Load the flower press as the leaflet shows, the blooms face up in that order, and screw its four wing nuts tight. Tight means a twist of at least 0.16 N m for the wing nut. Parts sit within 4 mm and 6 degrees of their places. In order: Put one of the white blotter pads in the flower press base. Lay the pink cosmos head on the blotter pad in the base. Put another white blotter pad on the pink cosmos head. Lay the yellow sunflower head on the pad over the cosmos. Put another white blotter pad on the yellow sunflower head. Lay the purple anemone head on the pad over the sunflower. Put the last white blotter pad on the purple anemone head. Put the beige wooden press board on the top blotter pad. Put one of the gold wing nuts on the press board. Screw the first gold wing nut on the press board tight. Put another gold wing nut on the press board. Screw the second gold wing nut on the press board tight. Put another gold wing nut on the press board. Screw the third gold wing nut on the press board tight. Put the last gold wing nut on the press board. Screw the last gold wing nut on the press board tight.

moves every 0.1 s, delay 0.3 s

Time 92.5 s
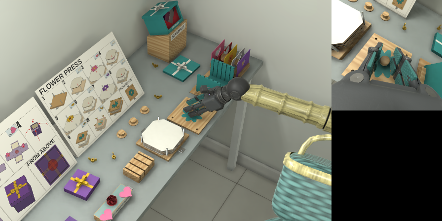C546 R528821568429567523531500595025e676790501

R481467479e491494506
R470487467e484500508
R463498461e480504509
R462500459e478506509
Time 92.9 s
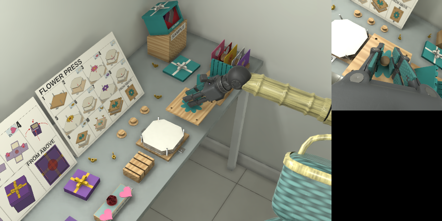C546 R524804564429567523531500595025e674785504

R464500459500499500500e477507509
R465501460e476506509
R469502466e476506508
R475504473
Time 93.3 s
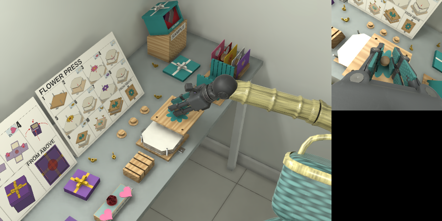C546 R511804549429567523531500595025e667786506

R486508484
R495510494
R500507499
R500503499
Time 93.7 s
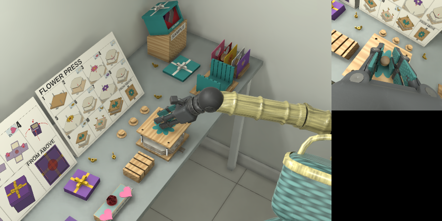C546 R499805536429567523531500595025e657789510

R500500499
hold
hold
hold
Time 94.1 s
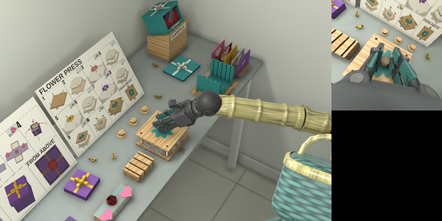C546 R498808535429567523531500595025e657790510

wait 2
R500501500500501500500
R499503500
R499504499
R500504499
R500504499
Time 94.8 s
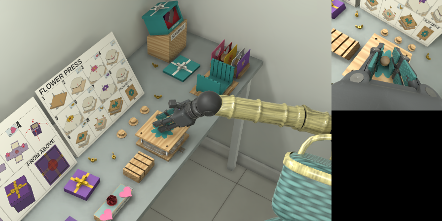C546 R498808535429567523531500595025e657790510

R500504499
R500504500
R500504500
R500504499
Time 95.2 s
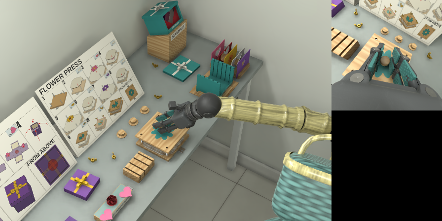C546 R498810535430567523532500595025e657791509

R500503499
R500501500
hold
hold
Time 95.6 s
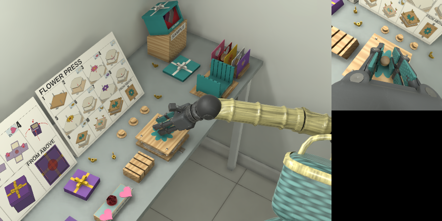C546 R498812535429567523532500595025e657792509

R499501500500500499515
hold
hold
hold
R500494499
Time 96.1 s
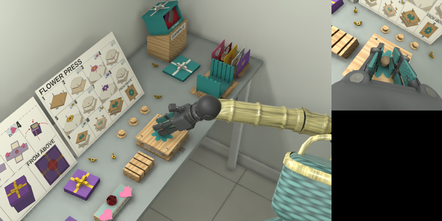C546 R498813535430567523532500595026e657792509

R500486499e499498501
R500478500
R500475499
R499477499
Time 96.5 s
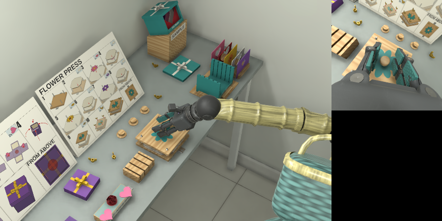C546 R498811535430568523532500595040e656791510

R499483499
R500491500
R500496500
hold
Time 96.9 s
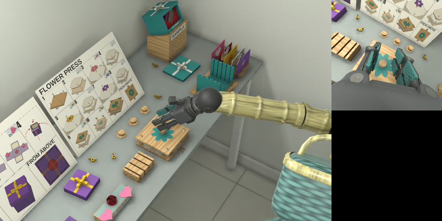C546 R498802535430567523532500595040e656788511

hold
hold
R486501495499499496500e481501506
R472502489497498490500e459497513
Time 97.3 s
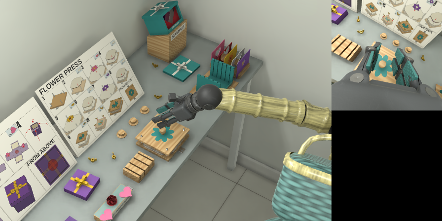C546 R498800535430568523532500595040e655787511

R457503483496498485500e439490517
R450503480495497483500e426483517
R448502479495497481500e419481513
R448502479495497481500e416481507
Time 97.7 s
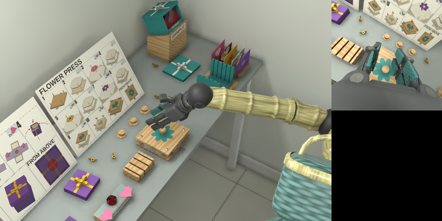C546 R490801532436574520530500595040e647786514

R448501479495497481500e417476502
R448501479496496481500e417475496
R448500479496496481500e415477489
R448500479496497481500e415478482
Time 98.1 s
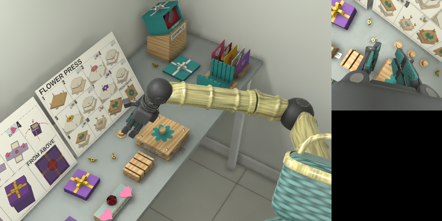C546 R468802523458590510525500597040e614779519

R449504479497497481500e416481475
R453509481497497483500
R468522487498498489500
R485534494500499495500
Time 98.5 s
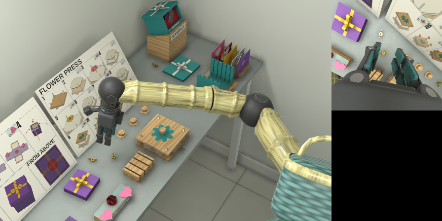C546 R446803514485599502520501598040e577769514

R497533500501500498500e494501497
R500523501e500497500
R500510500
R500504500
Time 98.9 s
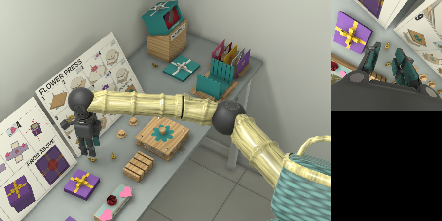C546 R434814509501600499517501599040e554768504

hold
hold
hold
hold
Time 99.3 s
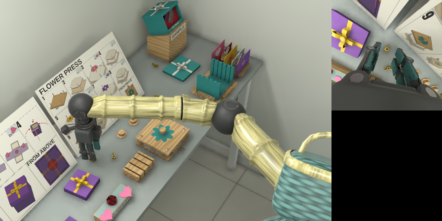C546 R434818510501600500517500599040e554767504

R501500501
hold
hold
hold
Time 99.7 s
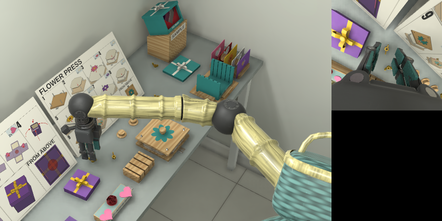C546 R434818510501600500517500599040e554767504

R500508499
R500516499
R500519499e502513500
R500517499e502512500
R500514499e501511499
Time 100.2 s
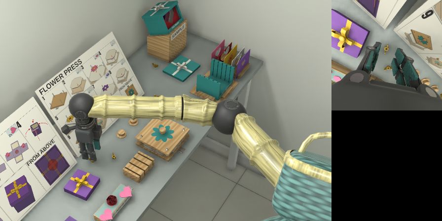C546 R434819510500600500517500599040e554768505

R499509500e500505499
R500507500
R500503500
hold
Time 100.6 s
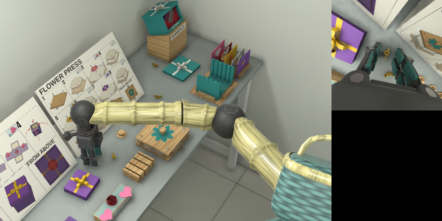C546 R434827509500600500517500599040e554772504

hold
R500500500500500500460
hold
hold
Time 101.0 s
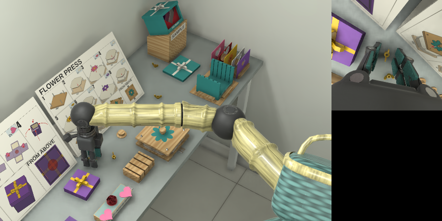C546 R434828509501600500517500599040e554773504

hold
hold
hold
R500497500
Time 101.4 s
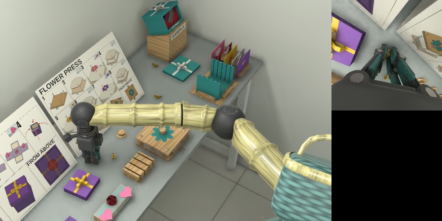C546 R434828509500600500517500599010e554773504

R500485500
R500470500
R501456500500498500500
R503449500500493500500
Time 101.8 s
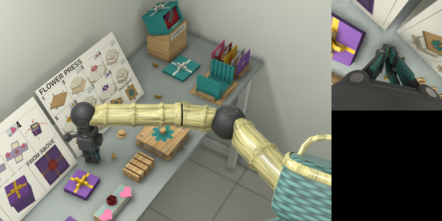C546 R434828509501600500517500599007e554773504

R512456505500477500500
R521469509499460500500e519488510
R526484512499451500500e524496511
R526496513499450499500e524499511
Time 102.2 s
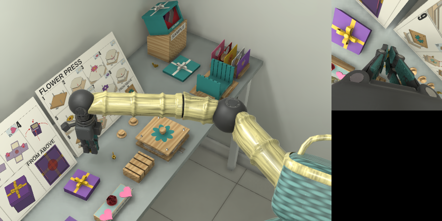C546 R435811510500600500512500599007e555764505

R526500512500449499500e523502510
R525498511500449499500
R526501511500449499500
R526498513499450500500
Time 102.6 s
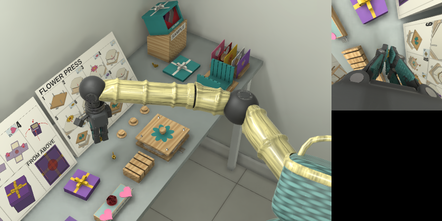C546 R445803514500600500448500586006e564761510

R526500511499450500500e524503508
R526500511500449499500
R526501512500450499500
R525499512500451499500
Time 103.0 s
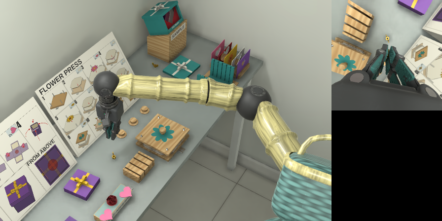C546 R456803520500600500404499526006e575760514

R524500511499451500500
R524501511499451500500
R524505511500454500500e522507505
R520514509500460500500e519511504
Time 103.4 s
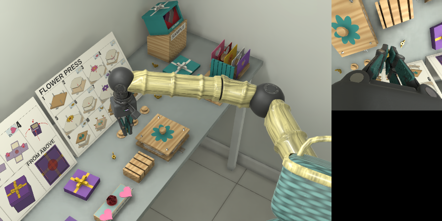C546 R467803525500600500411500454006e586760517

R515523507500469499500
R508523504500484499500
R502516501
hold
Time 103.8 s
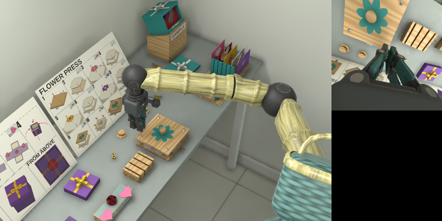C546 R477805529499600500460499408006e596762519

hold
R500500499
hold
R500500500500499500500
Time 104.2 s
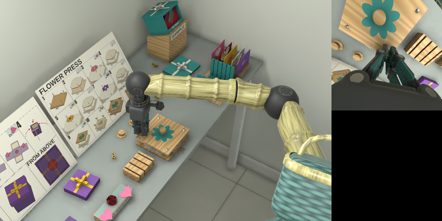C546 R479813531500600500473500404006e598765519

hold
hold
R499502499
R498503499
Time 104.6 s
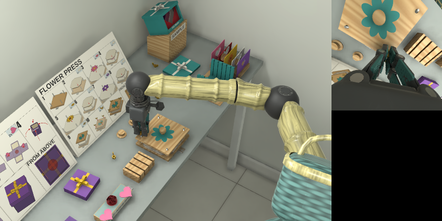C546 R479813531500600500474500403006e598765519

R498504499
R499503499
R500503499e499504500
R500502500e500504500
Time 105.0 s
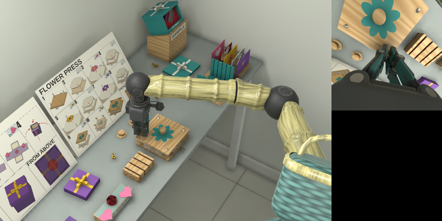C546 R479814530500600500474500403006e598765519

R500502500e500502500
R499502499501500500500e499501500
R499502499
R499502499
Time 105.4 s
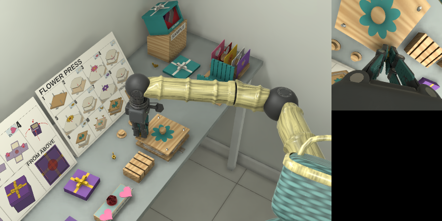C546 R479815530500600499474499403006e598767519

hold
hold
R500502499500506500500
R500502499500514500500
R500502499500529500500
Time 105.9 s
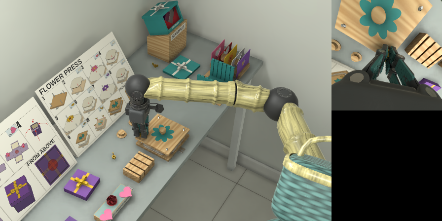C546 R479816530500600500474501403006e598767519

R499502499500543501500e500504500
R499502499500550501500
R499502499500551500500
R499502499500551500500e499503500
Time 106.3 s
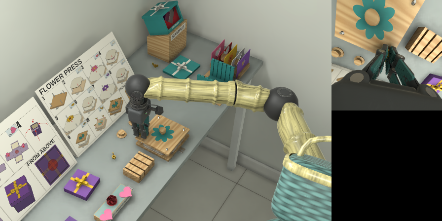C546 R479816530500600500453500412006e598766519

R499503499500551501500
R499503499500551501500e499505500
R499503499500551500500
R499503499500551500500e500506499
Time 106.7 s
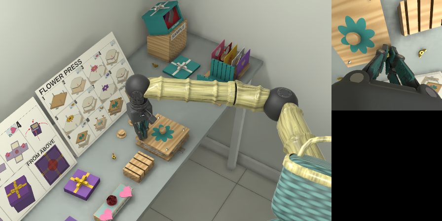C546 R479816530500600500406500467006e598767519

R499503499500551500500
R499503499500551500500
R499503499501551500500e501506500
R499503499501551500500
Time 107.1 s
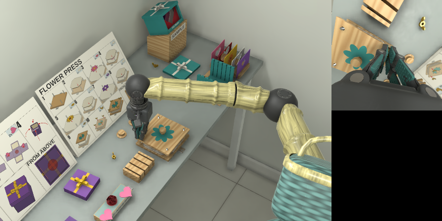C546 R479816530500600500413500549006e598769518

R499503499500551500500
R499503499500551501500e500503500
R499503499501551501500
R499503499500551500500e500508499
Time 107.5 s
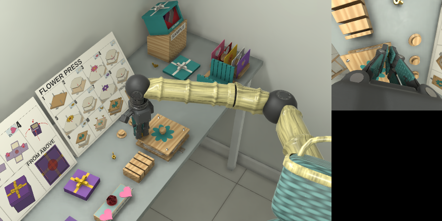C546 R479816530500600500470500596006e598770519

R499503499500551500500
R499503499500551501500
R499503499500551501500e501505500
R499503499500551500500
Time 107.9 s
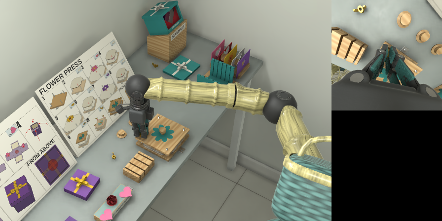C546 R479816530500600500544500590006e597771518

R499503499500551500500e499505500
R499503499501551500500
R499503499501551500500e500508499
R499503499500551501500
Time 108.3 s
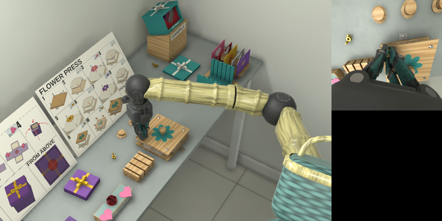C546 R479816530500600500590500544006e597772518

R499503499500551501500
R499503499500551500500e500507499
R499503499500551500500
R499503499500551500500
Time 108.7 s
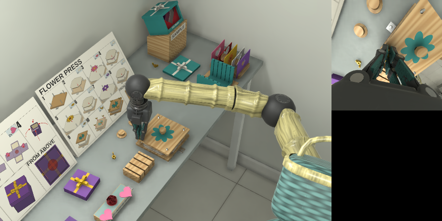C546 R479816530500600500595500470006e597774518

R499503499501547500500e501508499
R499503499501528500500
R499503499500510500500
hold
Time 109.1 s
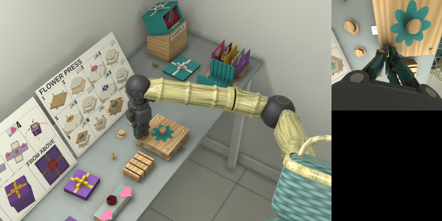C546 R479816531500600500549500413006e597775518

hold
R499500500
hold
hold
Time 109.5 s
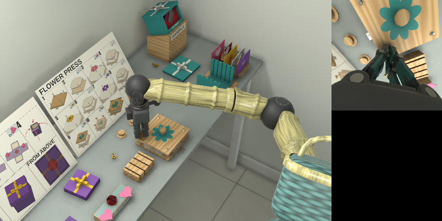C546 R479816531500600500526500403006e597777518

hold
R500500500
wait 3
R499501499500499500534
R499502499
R499502499500499500500
R499501500500496500500
R500499500500478500500e503471503
R500499500500459500500e507464503
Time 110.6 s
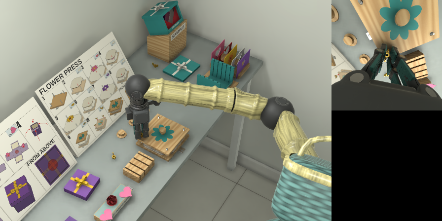C546 R479817530500600500527500404035e597777518

R501497500500451500500
R501500499499449500500
R500501500499449500500
R500499500500449500500e502500500
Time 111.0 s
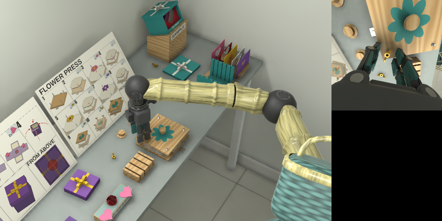C546 R479816530500600501555500417040e598768519

R499499500500449500500
R500500500500449500500
R500500500500449500500
R500499499500448500500e501501500
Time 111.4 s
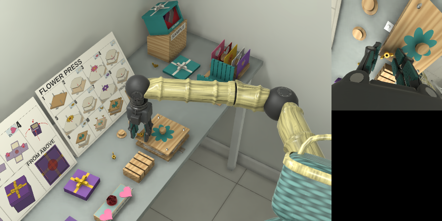C546 R479816530500600500599500488040e598766519

R500499500500449500500
R500501500500449500500
R500500500500449500500e500500500
R500499499500449499500
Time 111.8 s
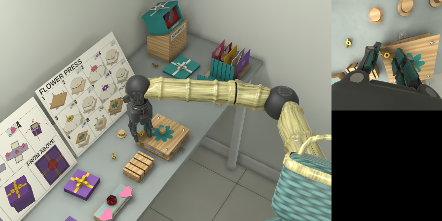C546 R479816530500600500585500553040e598766519

R500500500500449499500
R499500500500449500500e500501500
R500500500499449500500
R500500500500449499500
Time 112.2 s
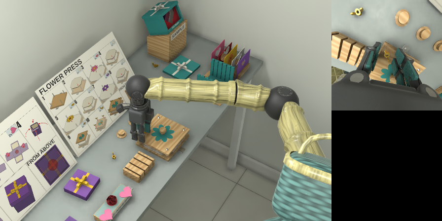C546 R479816530500600500525500597040e598765519

R500499500500449500500e501499500
R500500498500449500500
R500500500500449500500
R499500500500449499500e499500500
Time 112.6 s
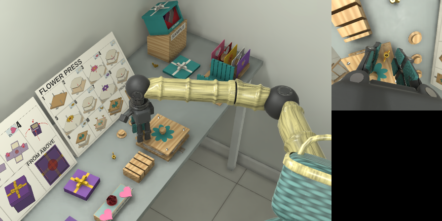C546 R479817531500600500451500587040e598764519

R500500499500449499500
R500500499500449500500
R500497501500449500500
R500500500500449499500
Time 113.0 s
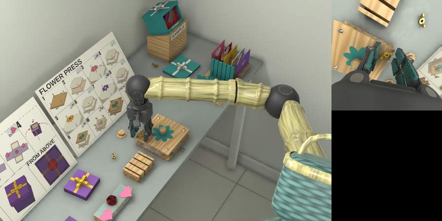C546 R479817530500600501404500528040e598764519

R499500500500448499500e499502500
R500500499499448500500
R500500499499449500500
R500499500500454500500
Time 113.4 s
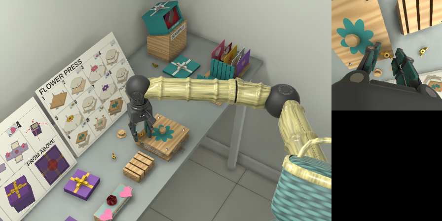C546 R479817530500600501416500445040e598763519

R499500500500472500500
hold
hold
hold
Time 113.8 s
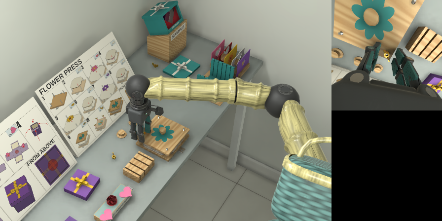C546 R479816530500600500466500406040e598763519

R500499499500500500460
hold
hold
hold
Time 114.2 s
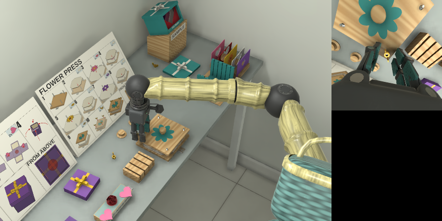C546 R479817530500600500474500403040e598763519

hold
hold
R500500500501505500500
R500500500501524500500
R499500500500542500500
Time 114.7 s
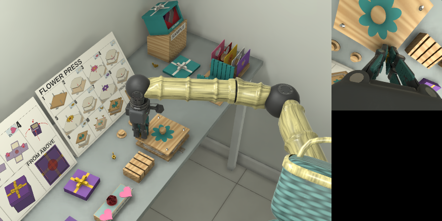C546 R479816530500600500474500403008e598763519

R499500500500550500500
R499500500501551500500e500508501
R499500500501551500500
R500500500500551501500
